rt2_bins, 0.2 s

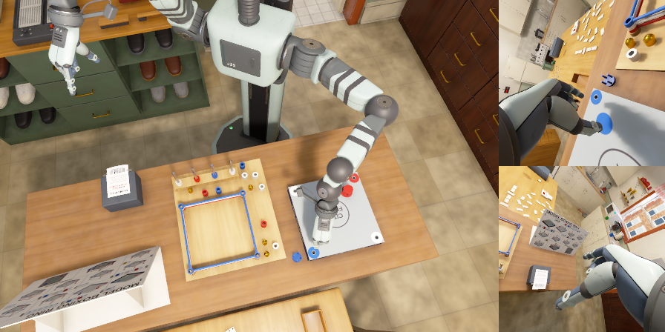R 519 -216 534, 0 0 -100, 100 0 0, 61, tips 13 -11 103, 13 89 104, 5 36 63, -8 34 55. L 553 444 95, -3 14 -99, -98 -19 0, 38, tips 13 -5 105, 13 -75 106, 5 -37 63, -8 -34 56. Base. Camera 829 333 1137, -37 -16 -92, -38 92 -1

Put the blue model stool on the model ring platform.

0 128 128 128 128 128 128 62 128 128 128 128 128 128 128 128 128 128 128 128 139 119 128 155 133 117 148 128 128 128 128 131 128 128 128 128 128 128 128 128 128 128
